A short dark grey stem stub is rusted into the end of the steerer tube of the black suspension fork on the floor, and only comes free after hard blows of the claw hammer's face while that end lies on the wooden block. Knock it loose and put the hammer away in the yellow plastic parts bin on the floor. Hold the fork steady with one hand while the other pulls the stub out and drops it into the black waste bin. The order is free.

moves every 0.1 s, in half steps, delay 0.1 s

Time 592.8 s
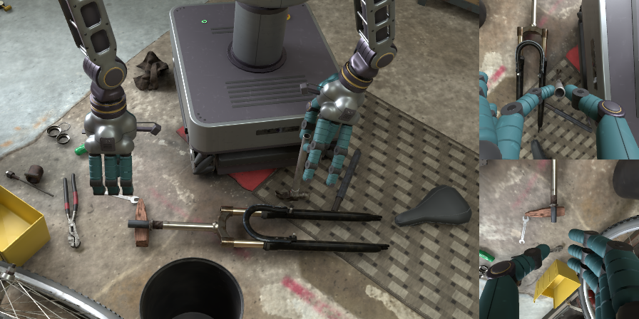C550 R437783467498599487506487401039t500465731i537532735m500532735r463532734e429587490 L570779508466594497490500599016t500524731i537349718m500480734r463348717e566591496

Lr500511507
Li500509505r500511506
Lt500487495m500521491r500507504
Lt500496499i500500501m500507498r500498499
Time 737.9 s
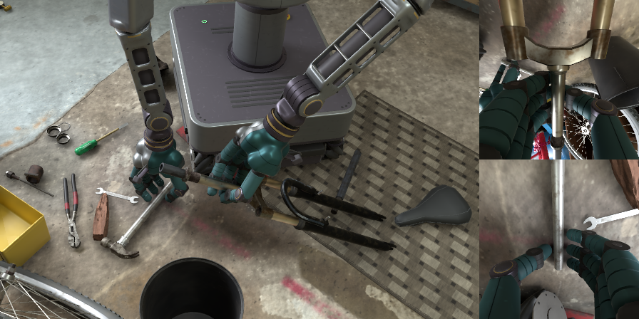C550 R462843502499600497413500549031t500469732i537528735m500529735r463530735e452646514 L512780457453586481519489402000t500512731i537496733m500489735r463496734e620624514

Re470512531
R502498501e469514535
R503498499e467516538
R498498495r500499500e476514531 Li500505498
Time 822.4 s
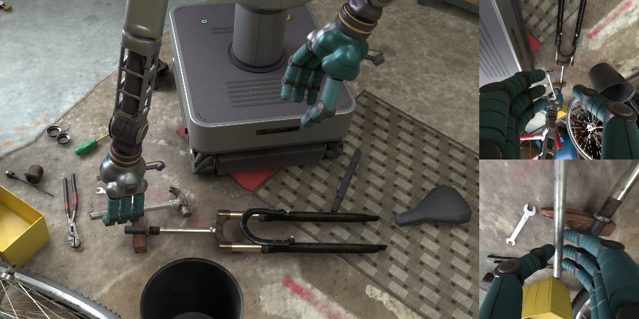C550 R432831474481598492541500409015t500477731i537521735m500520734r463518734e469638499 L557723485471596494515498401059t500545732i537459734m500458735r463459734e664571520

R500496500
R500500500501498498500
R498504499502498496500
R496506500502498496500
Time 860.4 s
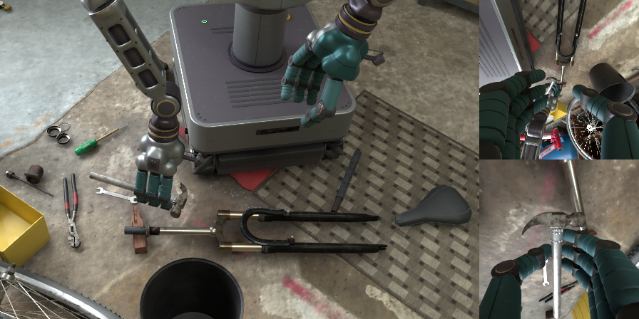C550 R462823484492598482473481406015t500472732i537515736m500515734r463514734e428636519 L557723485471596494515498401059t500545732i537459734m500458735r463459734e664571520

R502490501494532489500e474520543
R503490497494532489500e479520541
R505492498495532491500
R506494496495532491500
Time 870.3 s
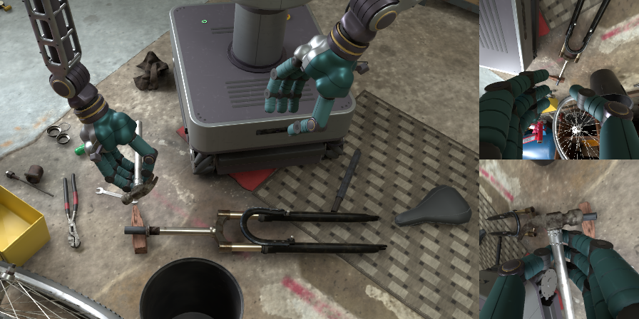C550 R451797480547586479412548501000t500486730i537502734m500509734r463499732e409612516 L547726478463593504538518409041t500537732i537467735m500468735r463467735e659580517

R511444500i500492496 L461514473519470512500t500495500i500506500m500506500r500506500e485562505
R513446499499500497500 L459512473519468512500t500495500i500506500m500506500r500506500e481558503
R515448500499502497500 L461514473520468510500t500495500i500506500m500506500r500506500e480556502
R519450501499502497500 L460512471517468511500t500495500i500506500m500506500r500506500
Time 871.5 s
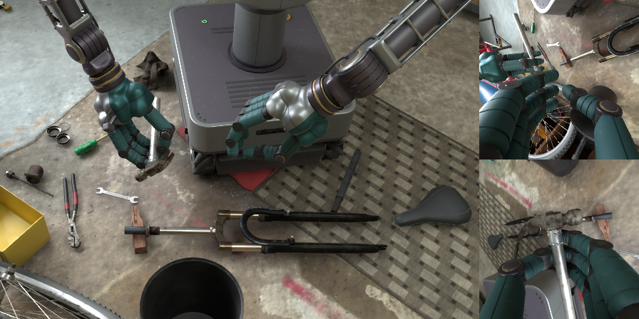C550 R464772481545586476413548507000t500486730i537502733m500509734r463499732e391594529 L520736461437577511571562467004t500520732i537488735m500488735r463488735e644612518

R549466507497510497500e465570633 L460516477515472511500t500495500
R554462505494510498500e476574633 L458520481513476510500t500495500
R543460500494510500500t500513494e486570624 L458526491508484506500t500498499i500501500m500502499r500501500
R534470505494508498500e499550582 L460530499502490501500t500497498i500502499r500502499
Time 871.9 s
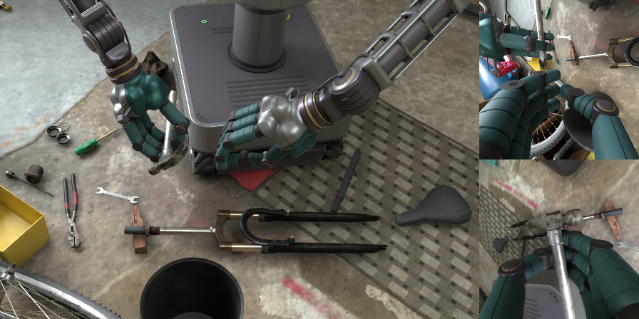C550 R474766482544586474413548512000t500486730i537501733m500509734r463499732e383606554 L511740456430571509571570489000t500515732i537491735m500490735r463491735e637621519

R531478504494506498500e504540558 L464532503
R523482503496504498500e506530539 L473522502t500497499m500503499
R512486503e503516519 L488510504
Re501506507
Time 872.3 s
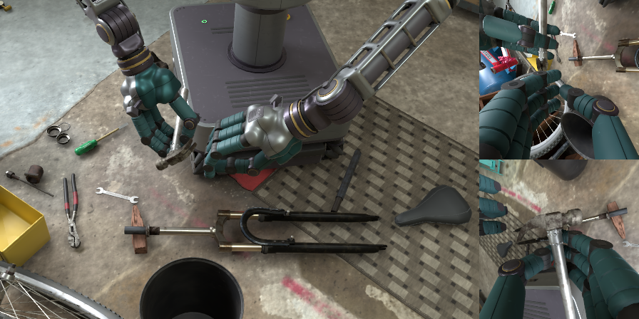C550 R480763483543585471414549515000t500486730i537501733m500509734r463499732e383614567 L504746456430571508570571494000t500515732i537493734m500490735r463492734e630626519

L502496501
hold
hold
hold
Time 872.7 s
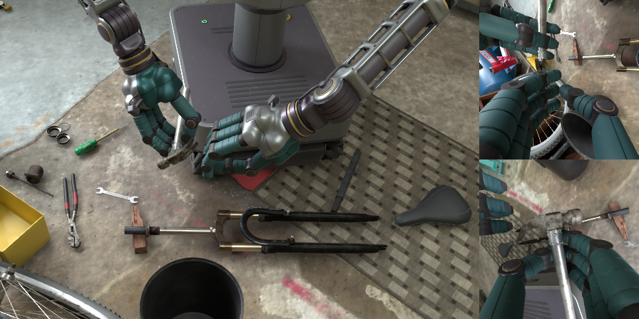C550 R481762483544585470414549515000t500486730i537501733m500509734r463499732e383615568 L503747456430571507571570493000t500515732i537493734m500490735r463492734e630626519

hold
R502492501
hold
hold
hold
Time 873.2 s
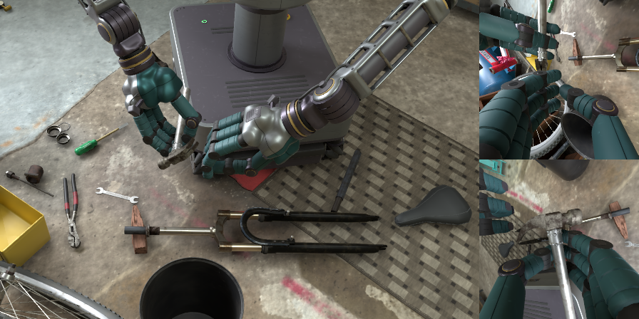C550 R481762483544585470414549515000t500486730i537501733m500509734r463499732e383615568 L504747456430571507571570493000t500515732i537493734m500490735r463492734e630626519

L492496514
L485494526
L478494523
L477496510
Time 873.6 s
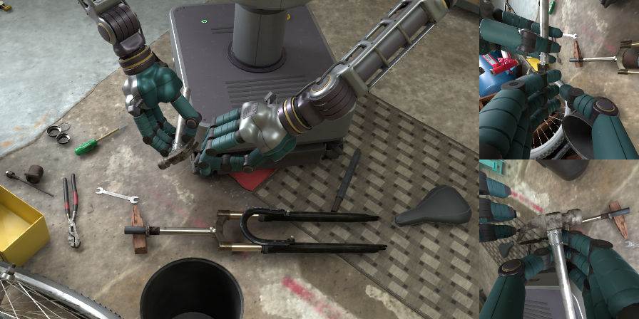C550 R481762483544585470414549515000t500486730i537501733m500509734r463499732e383615568 L501747459430571507571570493000t500515732i537493734m500490735r463492734e631626519

L477496504
L477496504
L482496501499500502500
L481496503e482500491
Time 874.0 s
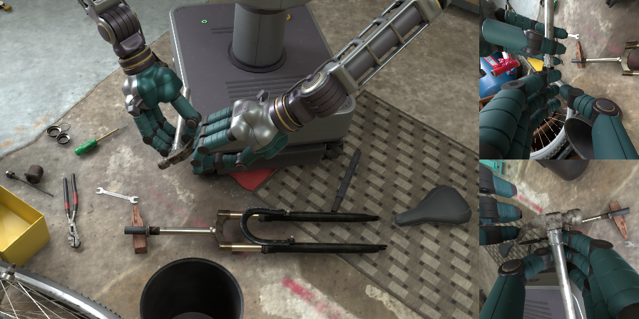C550 R481762483544585470414549515000t500486729i537502733m500509734r463499732e383615568 L497747460430571507571570493000t500515732i537493733m500490735r463492734e628626518

L481496503i500499501e482492486
L479496504e480488485
Ri500490495 L482498506t500498499m500502499
R505490498497500501500i500491496r500496499 L482498506
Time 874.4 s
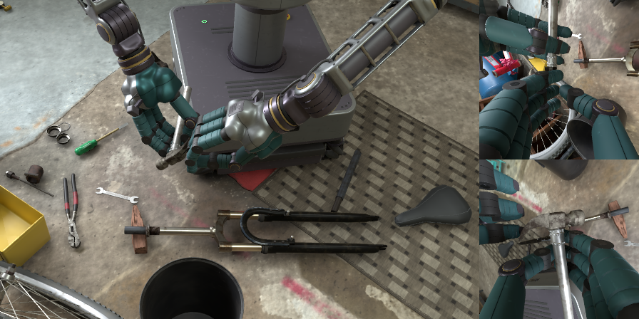C550 R480763483544585471414549515000t500487729i537504734m500509735r463499732e383615568 L493746459430571507570571493000t500515732i537497732m500490735r463492734e625624515

L482498506
R507492499r500496498 L482500508
R508492497 L484500507
L489500506
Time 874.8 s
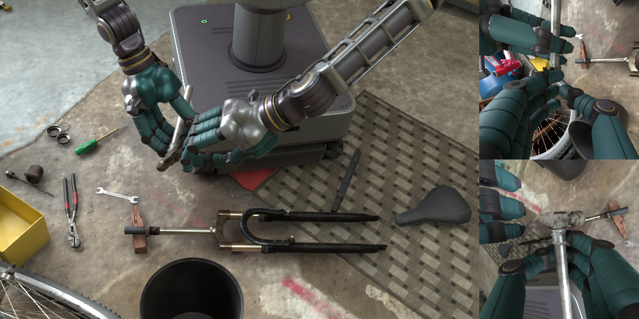C550 R481763483544585470415550515000t500487729i537504734m500509735r463498731e383615569 L491746460430571508570571493000t500515732i537495733m500489735r463492734e623623514

L497496501
R499492502500500500500
hold
Rt500510496i500496498m500490496r500501500
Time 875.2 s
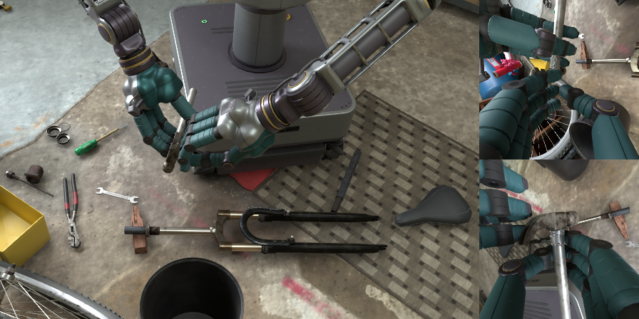C550 R481763483544585470415550515000t500487729i537501733m500509735r463497731e384616569 L490747460429571507570571493000t500515732i537493734m500489735r463492734e623624514

Rt500504498i500499499m500494498r500503502
R500496500500500500500t500498500i500501501m500497499r500506503
Rt500495501i500502501m500499500r500506503
hold
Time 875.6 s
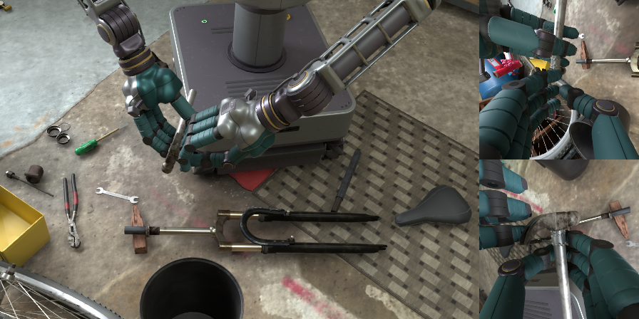C550 R481763483544585470415550516000t500484730i537504735m500509735r463502733e384615568 L490747460429571507570571493000t500515732i537493734m500489735r463492734e623624514

Rr500501500
hold
Rt500505498i500493497m500496498r500496498 L499496502
Rt500512495i500490495m500492497r500493497 L495496502
Rt500517493i500487494m500490496r500491496 L493496501
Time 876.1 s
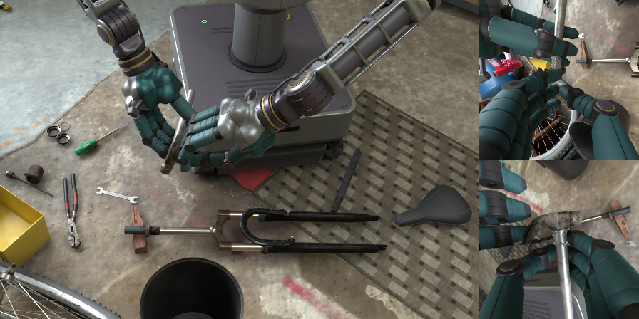C550 R481763483544585471415550516000t500482730i537507736m500509735r463505734e384615567 L490747460429571507570571493000t500515732i537493734m500489735r463492734e623624514

Rt500512495i500490495m500492496r500494497 L490496503
Rt500504498i500495498m500495498r500499500 L491496501
Rt500498500i500501500m500497499r500504502 L490496503
Rt500494502i500502501m500499500r500505503 L493496501
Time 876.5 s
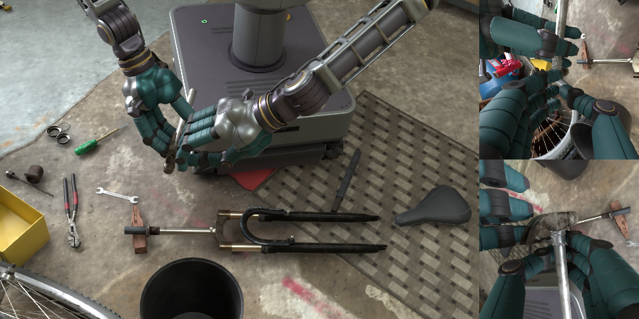C550 R481763483544585470415550516000t500487729i537502733m500509735r463498731e384615567 L488747460429571507570571493000t500515732i537493734m500489735r463492734e621624514

L495496502
Rt500497501
Rt500503499i500494498m500496499r500498499 L499496502
Rt500511496i500490496m500492497r500494497
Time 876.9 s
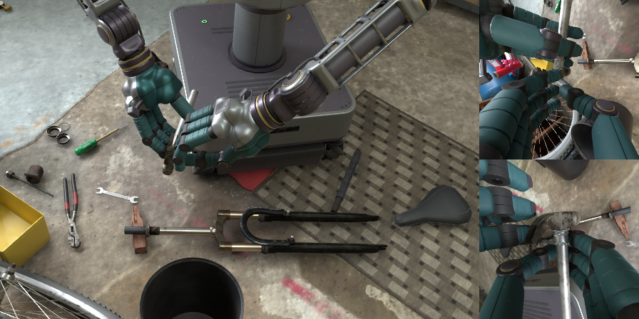C550 R481763483544585470415550516000t500482731i537508736m500509735r463504735e384615567 L486747461430571507570571493000t500515732i537493734m500489735r463492734e621624513

Rt500517493i500487494m500490496r500491496
Rt500512495i500490495m500493497r500494497
Rt500505498i500495498m500495498r500499500
Rt500498500i500501500m500498499r500504501
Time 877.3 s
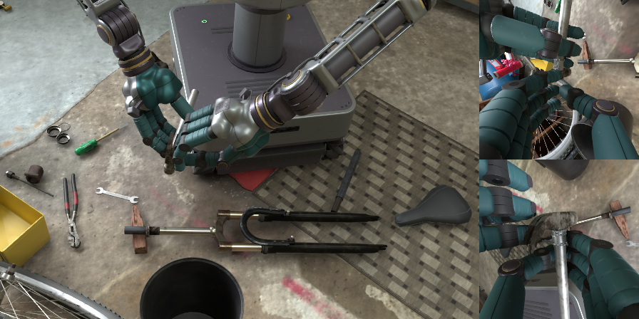C550 R481763483544585471415550516000t500486729i537502733m500509735r463498732e384615567 L486747461429571507570571493000t500515732i537493734m500489735r463492734e621624513

Rt500495501i500502501m500499500r500505502
L497496501
L495496502
Rt500504498i500493497m500497498r500498499 L493496501
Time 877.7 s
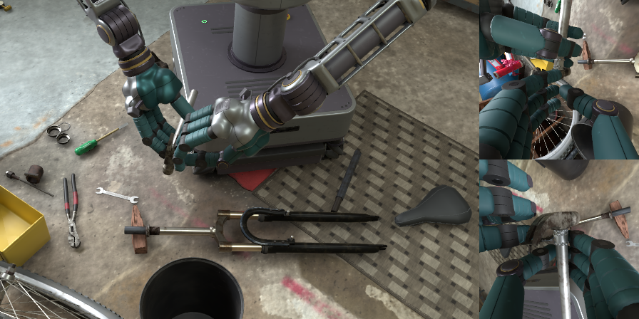C550 R481763483544585470415550516000t500482730i537507736m500509735r463504734e384615567 L486747461429571507570571493000t500515732i537493734m500489735r463492734e620624513

Rt500511495i500489495m500493496r500494497 L493496501
Rt500516493i500487494m500490496r500491496 L493496501
Rt500510495i500490495m500493497r500494497 L492496503
Rt500503499i500496498m500496499r500499500 L495496502
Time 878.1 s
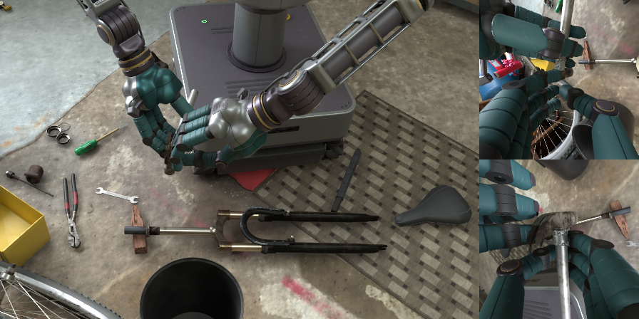C550 R481763483544585471415550516000t500485729i537503734m500508734r463500732e384615567 L485747461429571507570571493000t500515732i537493734m500489735r463492734e619624513

Rt500497501i500501500m500498499r500504502 L495496502
Rt500495502i500502501m500499500r500506503
Rt500495501m500499500
Rt500497501m500499500
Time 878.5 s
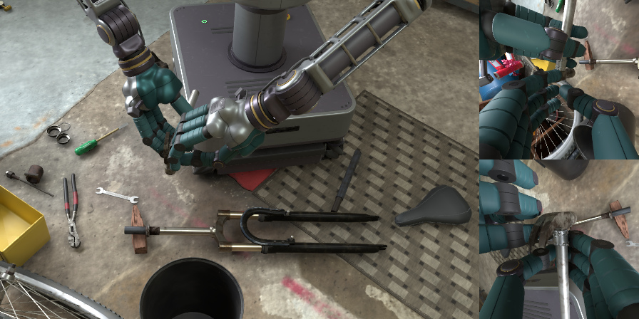C550 R481763483544585471415550516000t500483730i537506735m500509735r463502734e384615567 L484747461429571507570571493000t500515732i537493734m500489735r463492734e618624513

Rt500504498i500494497m500497498r500497498
Rt500512495i500490495m500493497r500493496 Lm500503499
Rt500517493i500487494m500490496r500491495 L510496502
Rt500514495i500489495m500492497r500493497 L533496498
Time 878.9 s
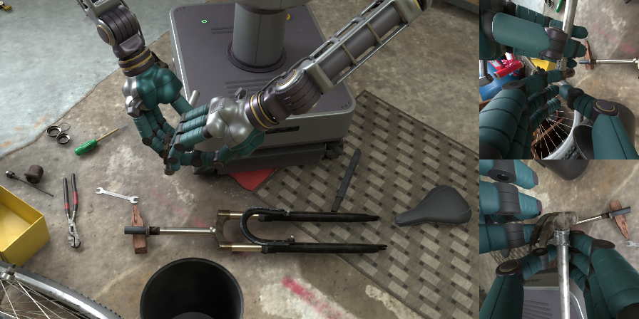C550 R481763483544585471415550516000t500483729i537506735m500508734r463503733e384615567 L484747461429571507570571493000t500515732i537493734m500490735r463492734e619624513

Rt500506498i500494498m500494498r500498500 L560494496
Rt500499500i500499500m500497499r500503502 L585490498
Rt500494502i500503501m500499500r500506503 L596482503
Rt500500499i500499499m500496499r500502501 L601470511
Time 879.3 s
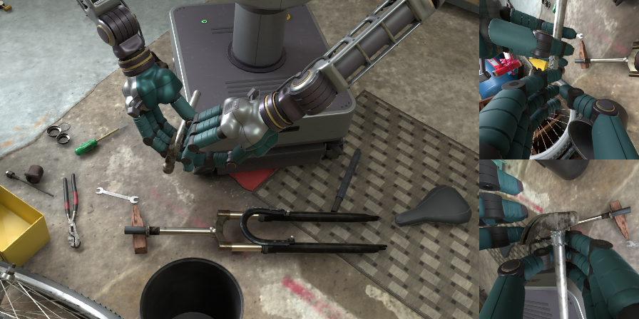C550 R481763483544585471415550515000t500486729i537502734m500509735r463500732e384615567 L494746460430571506570571493000t500515732i537493734m500490735r463492734e627623515

Rt500509496i500493496m500493497r500496498 L600460519
Rt500516494i500488495m500490496r500491496 L599454523
L594454523
Rm500490496 L584458521
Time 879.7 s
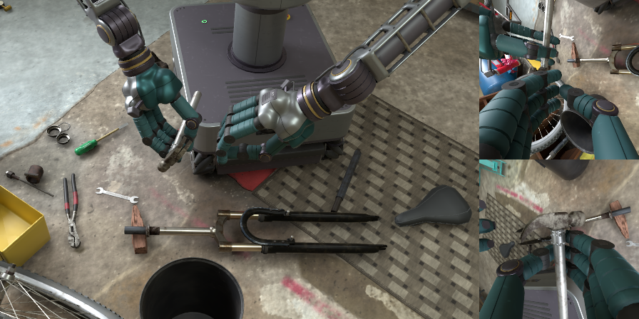C550 R481763483544585471415550516000t500485729i537504734m500508734r463501733e384615567 L514739463430571505571570493000t500515732i537493734m500490735r463492734e645616521

Ri500493497r500497499 L572464519
L559470515
Rt500512495m500488495 L543478511
L523488507
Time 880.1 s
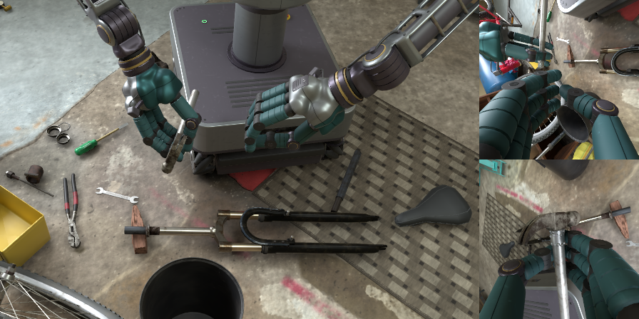C550 R481763483544585471415550515000t500487729i537501733m500509735r463498732e384615567 L529732467430571505571570493000t500515732i537493734m500490735r463492734e658610527

hold
L497496501
hold
hold
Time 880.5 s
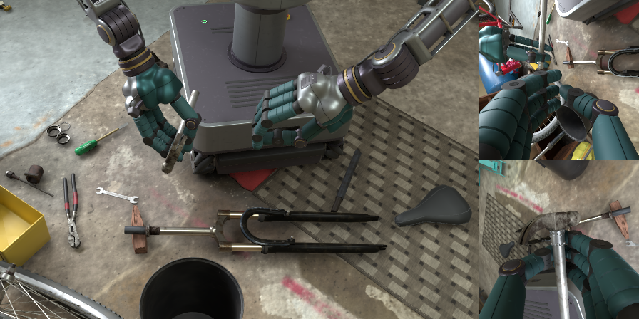C550 R481763483544585471415550515000t500487729i537501733m500509735r463498732e384615567 L532731468429571506570571493000t500515732i537493734m500490735r463492734e660609529

hold
hold
hold
L499496502
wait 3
R504492502500500504500 L489504491500500504500
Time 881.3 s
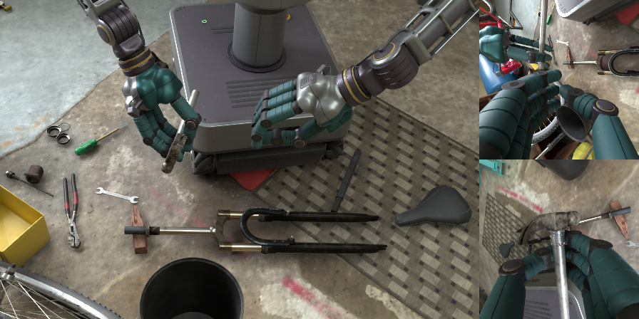C550 R481763483544585471415550516000t500487729i537501733m500509735r463498732e384615567 L532731468429571507570571493000t500515732i537493734m500490735r463492734e660609529

R506490500501502509500 L473514482502502512500
R509486499504502512500 L458524472501504518500
R508486501505504515500 L452530465502504520500
R510484497506504518500 L445534460502502522500
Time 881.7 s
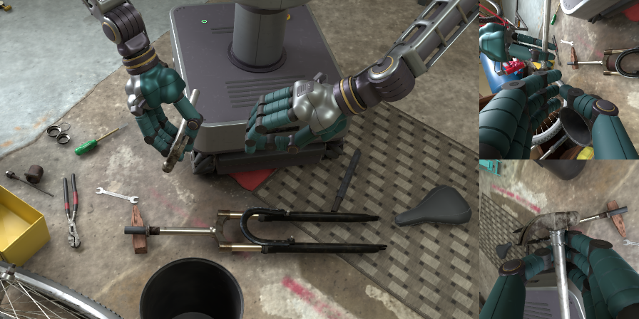C550 R482762483540587472413546517000t500487729i537501733m500510735r463498732e385618570 L527734464425565509565576493000t500515732i537493734m500490735r463492734e654619530

R509482499505504519500e520534499 L441536461502502522500
R512480496505504519500e520530489 L441534469499500517500m500502499
R512482498506504518500i500494497e521526480 L446528480499498513500e419534482
R512486498505502515500 L454522492e449504477
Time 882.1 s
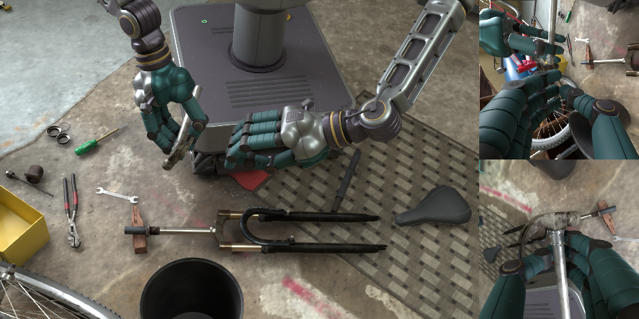C550 R483760483529592475408534521000t500487729i537501733m500510735r463498732e387623570 L515741457416552514552585493000t500515732i537493734m500490735r463492734e633636528

R509488499503502514500 L461518495e467490476
R507488499504502512500 L469514502e480490481
R507488499503502510500 L477508504e486492486
R504490500501502507500 L488502502498498499500e495494491
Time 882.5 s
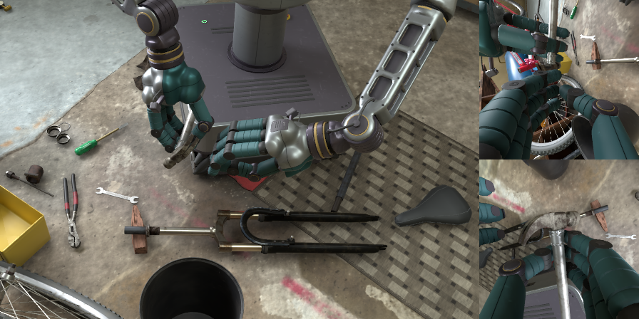C550 R485759482519596478406524523000t500487729i537501733m500510735r463498732e391626565 L507745456414549513549587493000t500515732i537493734m500489735r463492734e624636524

R506492502501500507500 L495498502e496498494
R504492502500500504500 L490496503m500503499e493498495
L478494506e487498495
L472496506e481498492
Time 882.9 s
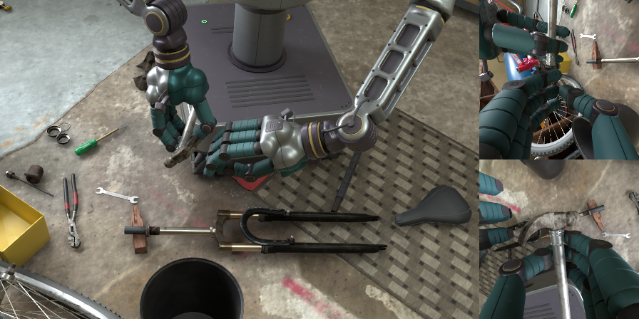C550 R485758482515597479405520524000t500487729i537500733m500510735r463498732e392627562 L504746456414550512549587493000t500515732i537493734m500489735r463492734e623635523

L474496506e482498491
L479496504e486498492
L481494503e488498493
L483496504e485498494
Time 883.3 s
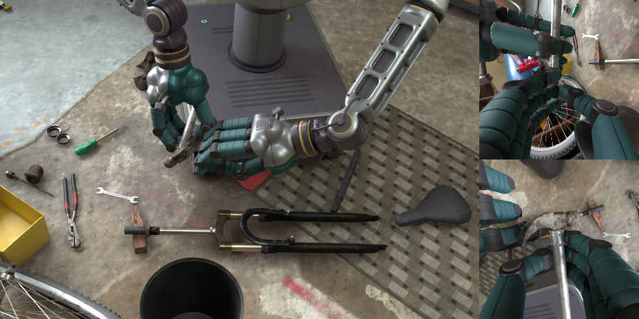C550 R485759482515597479405520524000t500487729i537500733m500510735r463498732e392627562 L499746457414550512549587493000t500515732i537493734m500489735r463492734e621634521

L483496504e485498494
L485496505
L486496503
Rm500487495r500499499 L488496504
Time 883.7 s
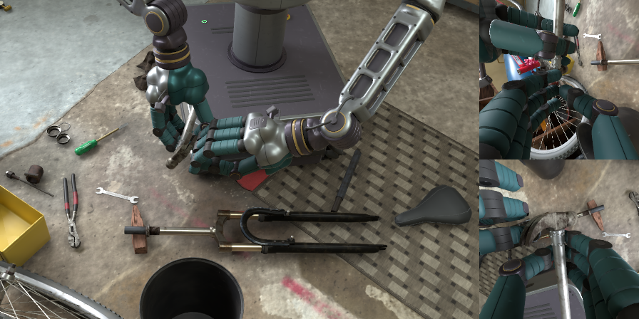C550 R485759482515597479405520524000t500488729i537500733m500510735r463497732e392627562 L495746457414550512549587493000t500515732i537493734m500489735r463492734e619634520

Rt500512495 L488496504
L488496504e490496494
L490496503
Rr500498499
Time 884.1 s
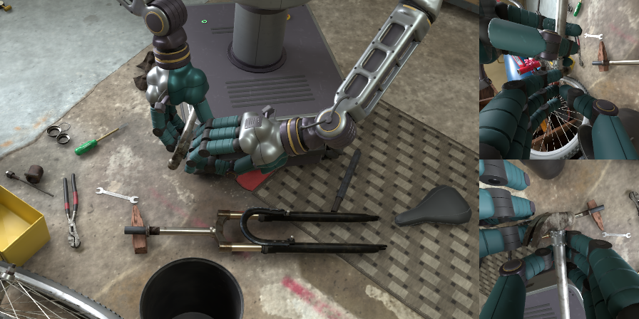C550 R485759482515597479405520524000t500488729i537500733m500510735r463497731e392627562 L493746458414550512549587493000t500515732i537493734m500489735r463492734e618633519

hold
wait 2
L495496502
L492496503
L490496503
